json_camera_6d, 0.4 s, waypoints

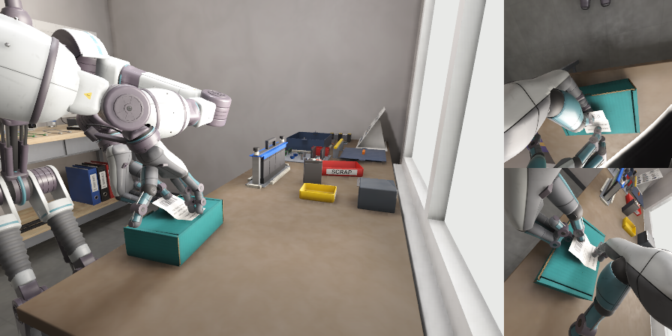R -185 108 630, 7 100 -2, 48 -2 88, 119, tips 21 -29 142, 29 146 143, 6 146 145. L -228 77 723, 89 46 3, 47 -88 -5, 0, tips 21 -48 153, 26 -65 155, 9 -56 78. Base. Camera 364, 0 -97 -26
{"right": {"position": [-0.185, 0.108, 0.630], "rotation": [-0.875, 0.071, 0.479, 0.479, -0.020, 0.878], "gripper": 0.119, "thumb": [0.021, -0.029, 0.142], "index": [0.029, 0.146, 0.143], "middle": [0.006, 0.146, 0.145]}, "left": {"position": [-0.228, 0.077, 0.723], "rotation": [-0.005, -0.062, 0.998, 0.465, -0.884, -0.052], "gripper": 0.000, "thumb": [0.021, -0.048, 0.153], "index": [0.026, -0.065, 0.155], "middle": [0.009, -0.056, 0.078]}, "base": [0.000, 0.000, 0.000]}

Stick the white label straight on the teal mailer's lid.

{"right": {"position": [-0.185, 0.114, 0.629], "rotation": [-0.879, 0.071, 0.471, 0.473, 0.016, 0.881], "gripper": 0.119, "thumb": [0.021, -0.029, 0.142], "index": [0.032, 0.141, 0.146], "middle": [0.006, 0.146, 0.145]}, "left": {"position": [-0.227, 0.077, 0.723], "rotation": [-0.004, -0.062, 0.998, 0.465, -0.884, -0.053], "gripper": 0.004, "thumb": [0.022, -0.039, 0.153], "index": [0.024, -0.077, 0.154], "middle": [0.009, -0.054, 0.084]}, "base": [0.000, 0.000, 0.000]}
